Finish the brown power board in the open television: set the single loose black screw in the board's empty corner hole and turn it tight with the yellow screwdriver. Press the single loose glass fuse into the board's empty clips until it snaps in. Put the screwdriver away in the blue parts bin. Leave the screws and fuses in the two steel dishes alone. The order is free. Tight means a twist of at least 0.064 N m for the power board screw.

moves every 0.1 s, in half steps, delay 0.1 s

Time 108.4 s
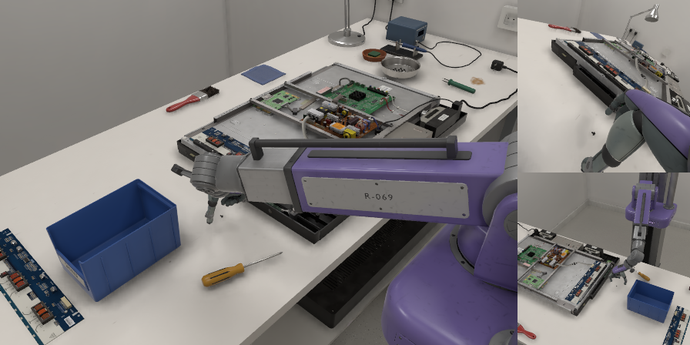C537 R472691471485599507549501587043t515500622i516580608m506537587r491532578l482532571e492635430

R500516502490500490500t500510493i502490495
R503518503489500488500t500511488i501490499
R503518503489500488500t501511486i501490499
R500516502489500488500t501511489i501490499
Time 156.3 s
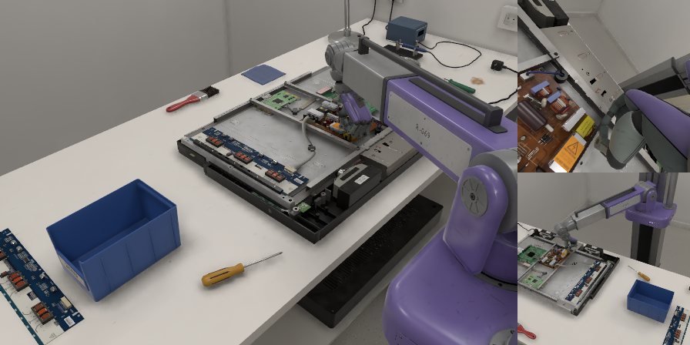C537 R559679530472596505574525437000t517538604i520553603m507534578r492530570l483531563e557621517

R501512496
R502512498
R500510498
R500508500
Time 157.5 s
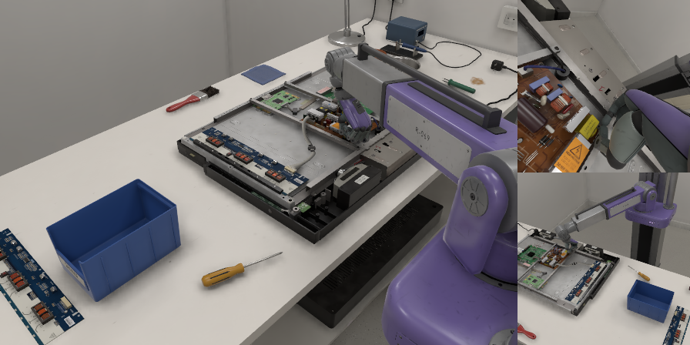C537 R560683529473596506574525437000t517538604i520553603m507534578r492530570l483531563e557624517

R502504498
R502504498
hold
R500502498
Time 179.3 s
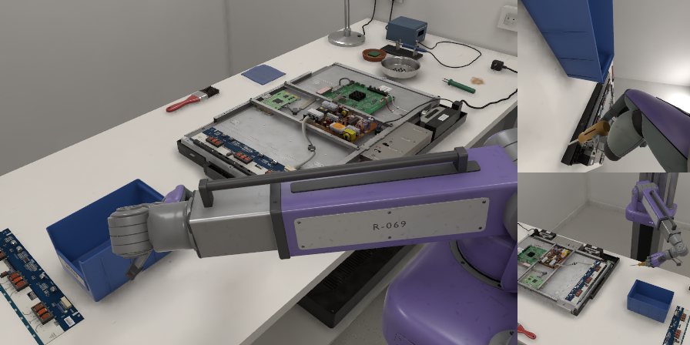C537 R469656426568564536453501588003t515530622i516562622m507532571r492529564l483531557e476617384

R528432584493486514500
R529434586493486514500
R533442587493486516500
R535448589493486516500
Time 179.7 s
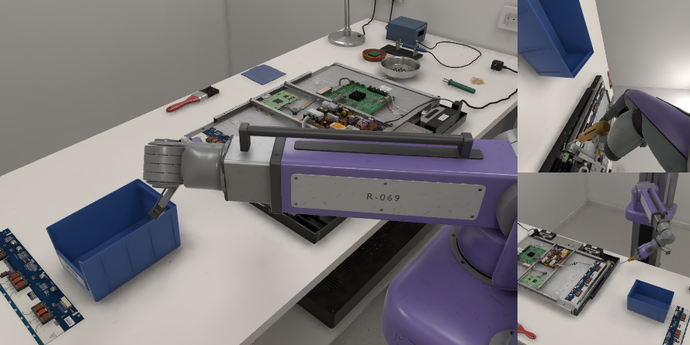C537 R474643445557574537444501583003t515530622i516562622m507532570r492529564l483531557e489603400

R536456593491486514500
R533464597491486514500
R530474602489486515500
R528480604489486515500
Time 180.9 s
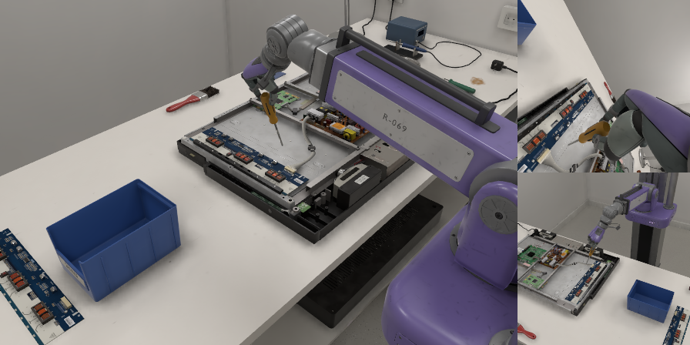C537 R505631503522594526422501563003t515530622i516562622m507532570r492529564l483531557e533587455

R598488549488486511500
R603488543488486511500
R603488543486488511500
R598488549486488509500
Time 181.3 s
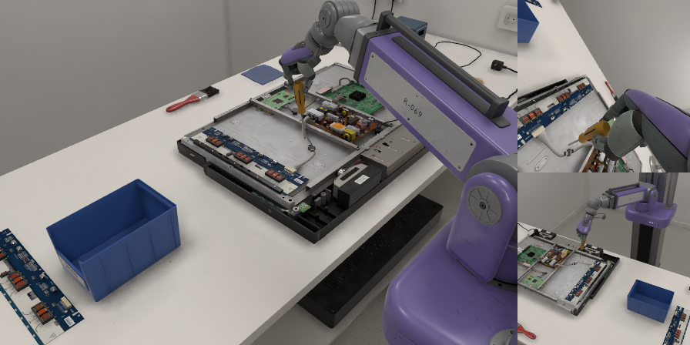C537 R526629512512598519417500555003t515530622i516562622m507532570r492529564l483531557e554584468

R595488553485486507500t506532485i506469488m500500499
R595490553483486508500
R598492555483486508500
R593496552483486508500
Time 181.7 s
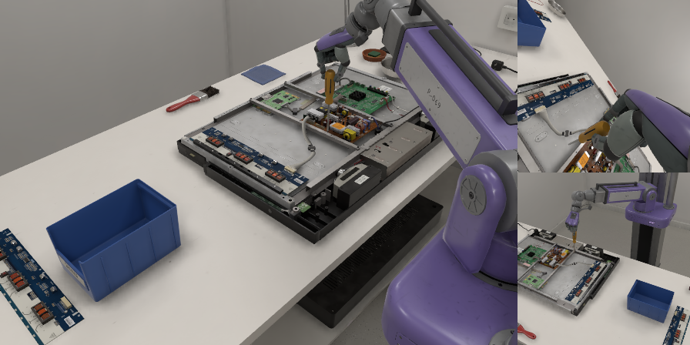C537 R546627524504600508411500546003t517529622i516562622m507532570r492529564l483531557e574582486

R581506544485488507500
R562516534491492504500
R539526520494496501500
R518528508
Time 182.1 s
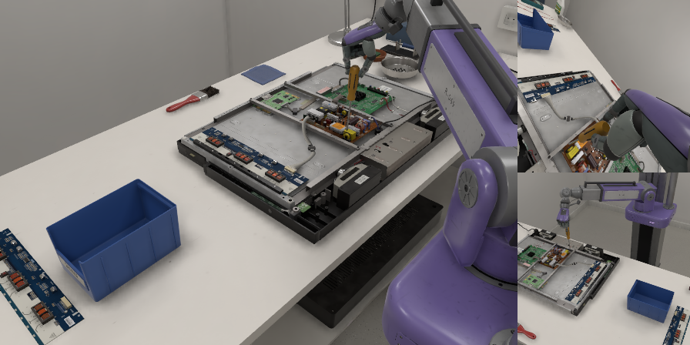C537 R560631531500600500408500540003t517529622i516562622m507532570r492529564l483531557e587584498

R506518501
hold
hold
hold
Rt503533484i506470488
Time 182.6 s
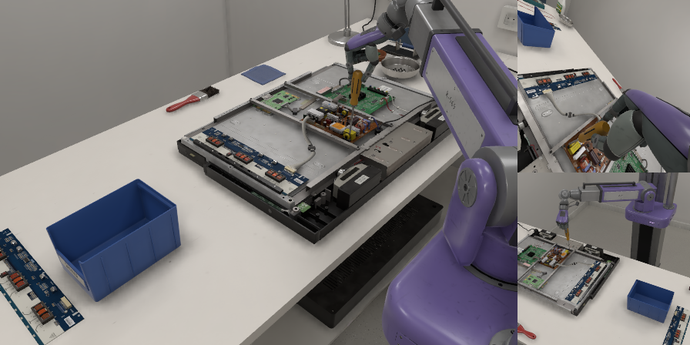C537 R560633531500600500408500540003t517529622i516562622m507532570r492529564l483531557e588586499

hold
R497498497
hold
hold
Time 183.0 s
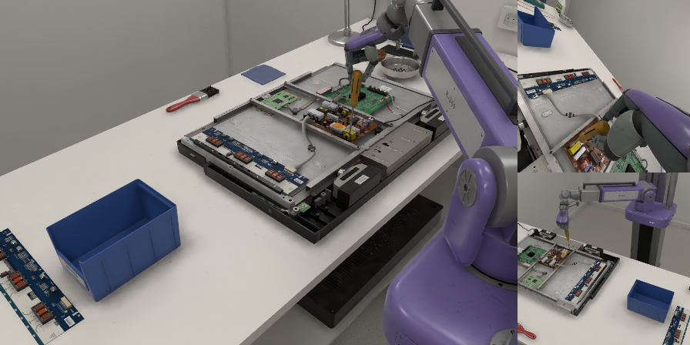C537 R560633531500600500408500540003t516530622i516562622m507532570r492529564l483531557e587586498

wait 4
R502502498
R502506498
R503510495
R503512493
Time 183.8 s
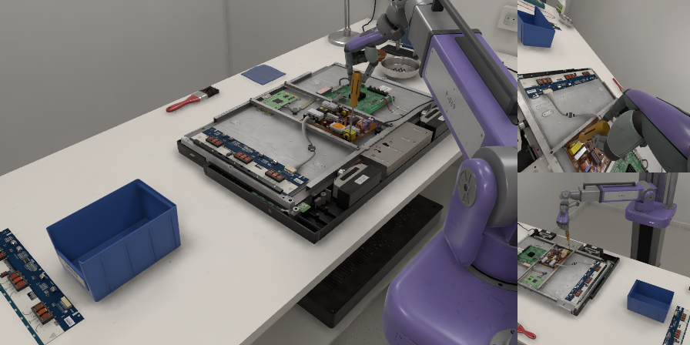C537 R560634531500600500408500540003t516530622i516562622m507532570r492529564l483531557e588587498

R503510493
R503508495
R502506498500498500500
R502504498
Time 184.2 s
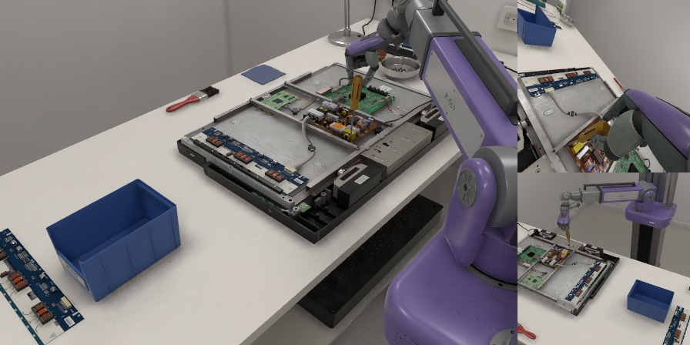C537 R560636530500600500408500540003t516530622i516562622m507532570r492529564l483531557e588589497

hold
hold
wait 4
R500500498
hold
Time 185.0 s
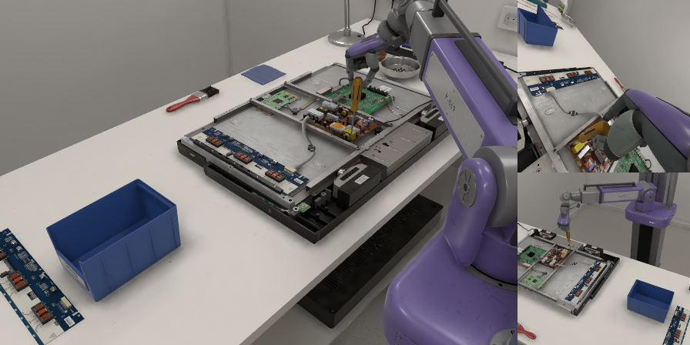C537 R561637530500600500408500539003t516530622i516562622m507532570r492529564l483531557e588590497

R500502498502500502500
hold
R500500498
R500500498
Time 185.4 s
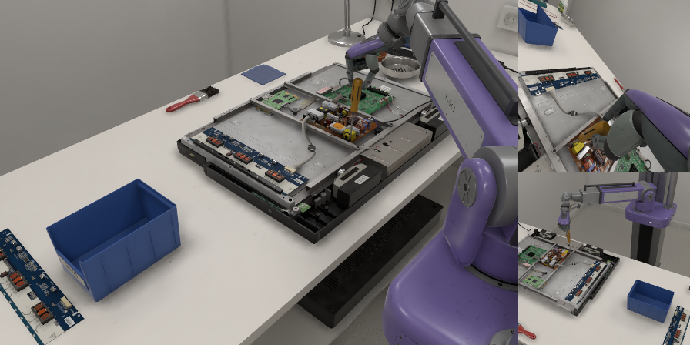C537 R560638530500600501408499539003t516530622i516562622m507532570r492529564l483531557e588590497

R500502498
R500502498
R500498500
hold
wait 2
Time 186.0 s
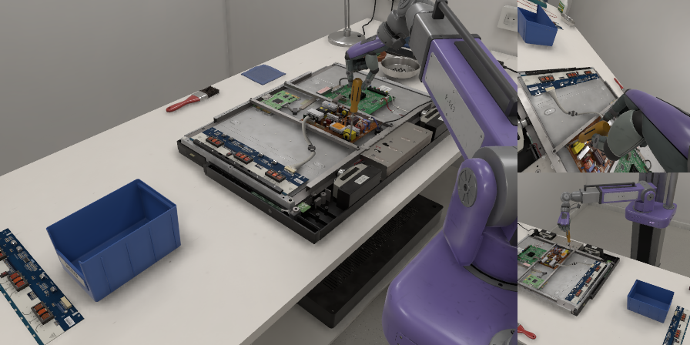C537 R560638530499600501408499539003t516530622i516562622m507532570r492529564l483531557e588590497

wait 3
Rt503533484
hold
hold
R502498498
hold
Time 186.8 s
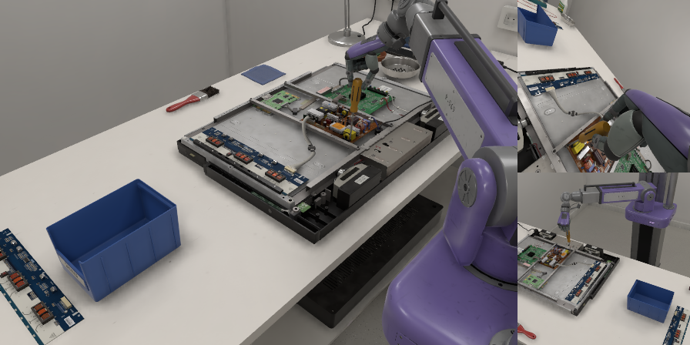C537 R560638530499600501408499539003t515530622i516562622m507532570r492529564l483531557e588590497

R501496496
hold
R502498498
hold
hold
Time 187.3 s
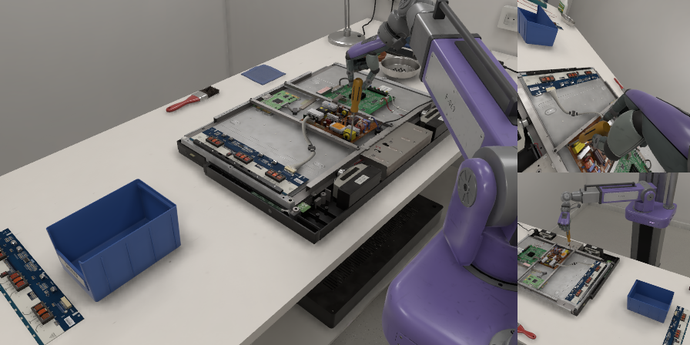C537 R561638529499600501408499539003t515530622i516562622m507532570r492529564l483531557e589590496

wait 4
R500498498
R499498496
hold
hold
hold
R500500498
R500502498
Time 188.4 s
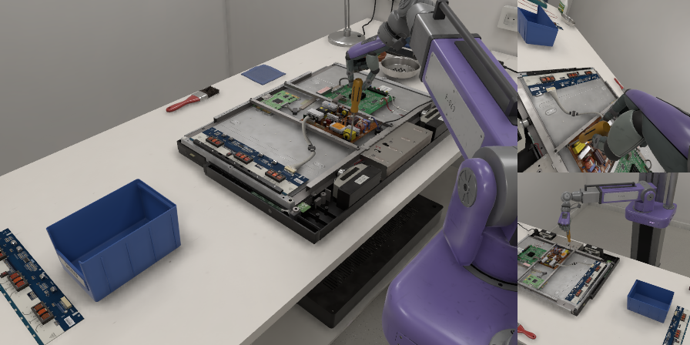C537 R560638529499600501408499539003t515530622i516562622m507532570r492529564l483531557e588590496

hold
R502502500
hold
R500498500
hold
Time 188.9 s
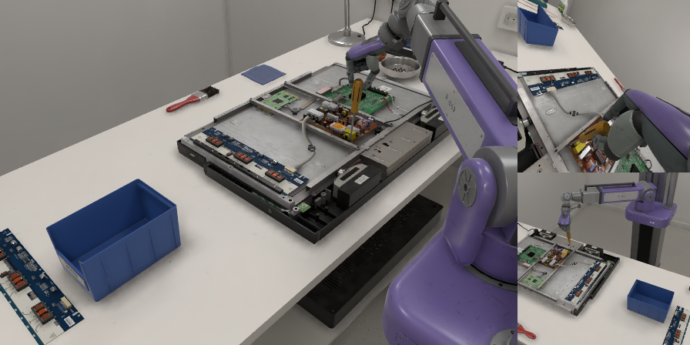C537 R561638529499600501408499539003t515530622i516562622m507532570r492529564l483531557e589591496

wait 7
R502500498
hold
R500502498500510500500
R500502498500526500500
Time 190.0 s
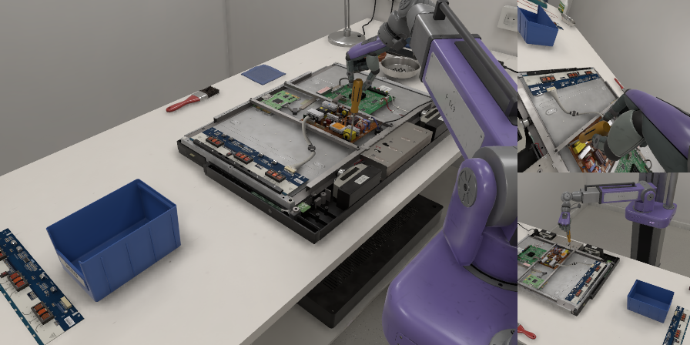C537 R561638529499600501408499540003t515530622i516562622m507532570r492529564l483531557e588591495

R500502498500544500500
R500502500500562500500
R500502498500576500500
R500504498500580500500
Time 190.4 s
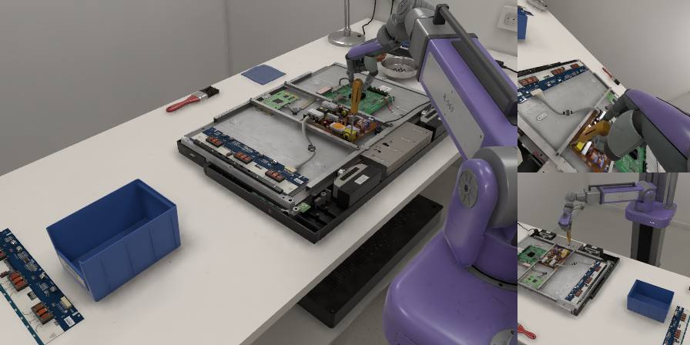C537 R560638529499600500429499570002t515530622i516562622m507532570r492529564l483531557e584591485

R498502500500580500500
R498502500500580500500
R500504500500580500500
R498502500500580498500
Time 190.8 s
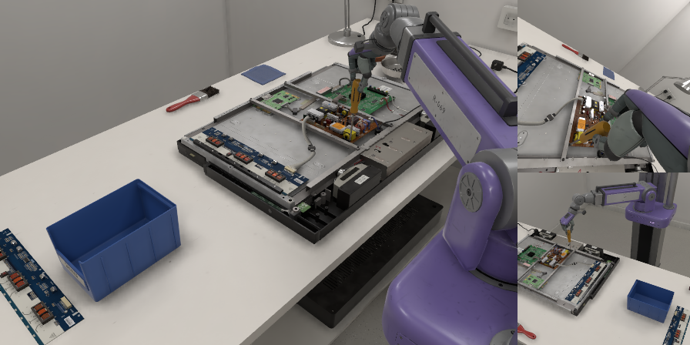C537 R560638528499600500479500598002t515530622i516562622m507532570r492529564l483531557e573591477

R498502502500580498500
R498504502500580498500
R498504500500580498500
R500504500500580500500
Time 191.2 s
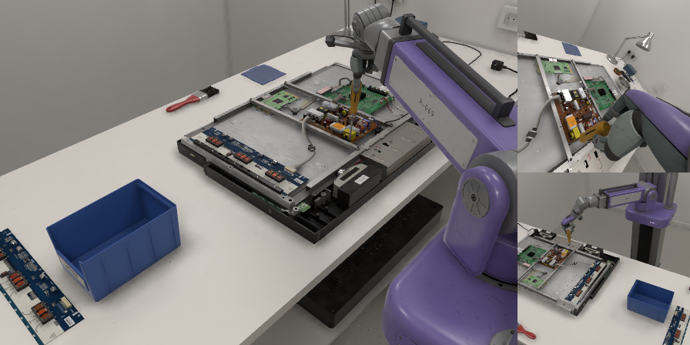C537 R560638529499600500536500593002t514530622i516562622m507532570r492529564l483531557e559591478

R502504500500582500500
R500504500500580498500
R499502504498580498500
R500504502498580500500
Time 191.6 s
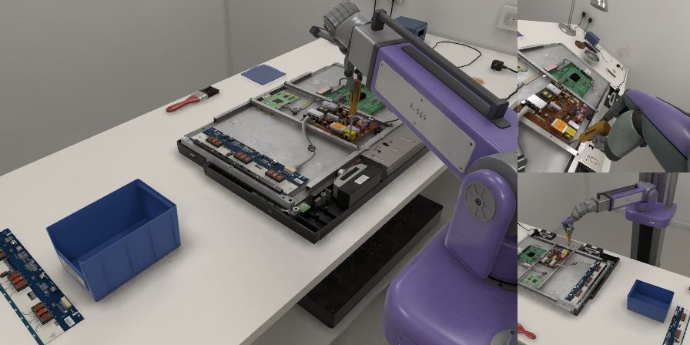C537 R560638529499600501581500558002t514530622i516562622m507532570r492529564l483531557e548591488

R500504502498572500500
R500502502498556498500
R500502502498536498500
hold
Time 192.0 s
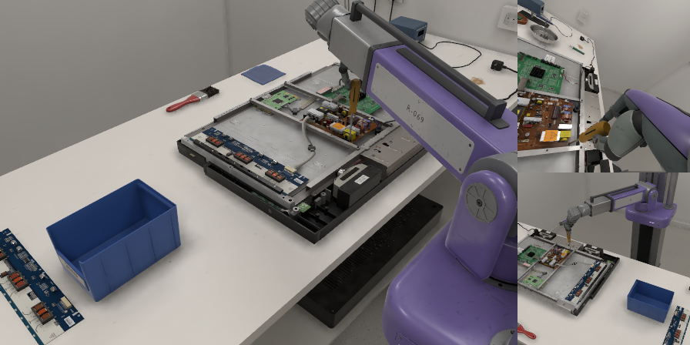C537 R560638529500600501599500514002t514530622i516562622m507532570r492529564l483531557e542590498

hold
hold
R502498500t506533484
R502494500500498500500
R502494500500480500500
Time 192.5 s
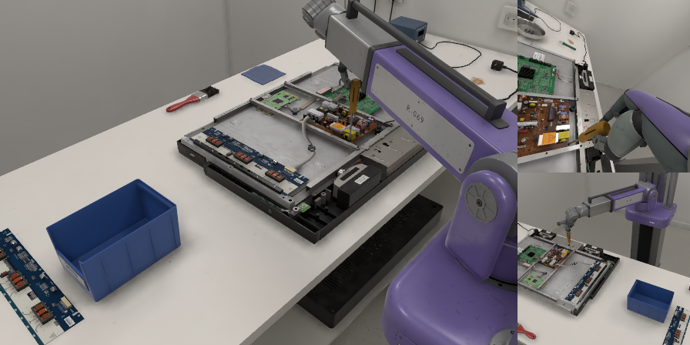C537 R560638529500600501599500512003t515530622i516562622m507532570r492529564l483531557e542590499

R502496498500458500500
R501498496500432500500
R500498498500412500500
R501498496502402500500
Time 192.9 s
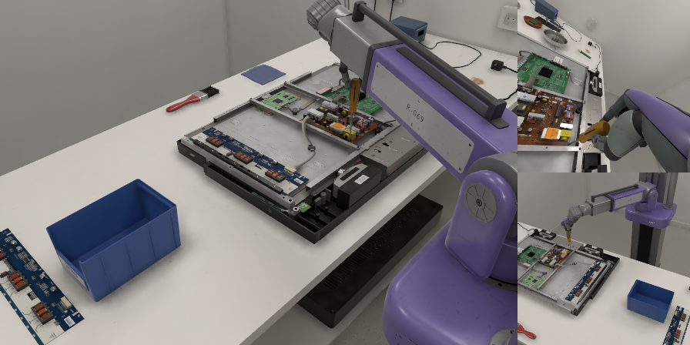C537 R560638529500600500583500555003t516530622i516562622m507532570r492529564l483531557e548590488

R503498495502400502500
R503498495502402502500
R503498497502400502500
R503498497502400502500
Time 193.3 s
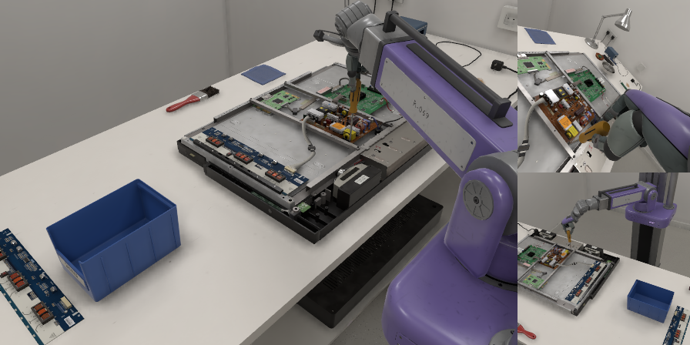C537 R560638529500600500534500594003t516530622i516562622m507532570r492529564l483531557e563590477

R504496499502400502500
R504498501500400502500
R500498502500400500500
R502498502500400502500
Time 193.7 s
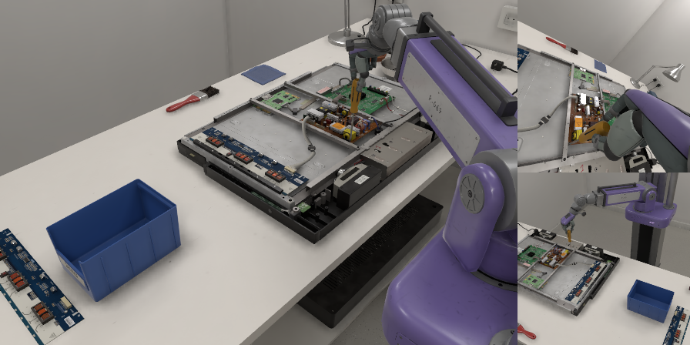C537 R560638529501600500454500589003t516530622i516562622m507532570r492529564l483531557e579590481

R502498500500402502500
R502498500500420502500
R500498500500442502500
R500498500498470502500
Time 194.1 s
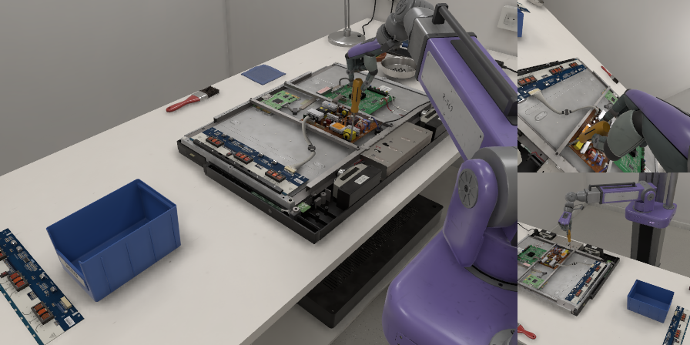C537 R560637529500600501415500552003t516530622i516562622m507532570r492529564l483531557e587590493

R502498500498488502500
hold
hold
hold
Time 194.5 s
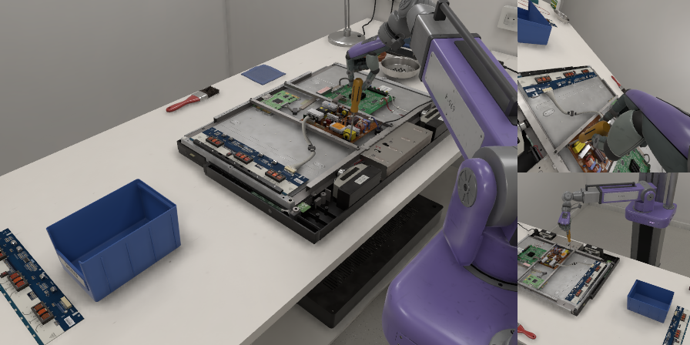C537 R561637529499600501410499544003t516530622i516562622m507532570r492529564l483531557e588590494

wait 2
R502498500
R502498502
R502500502
hold
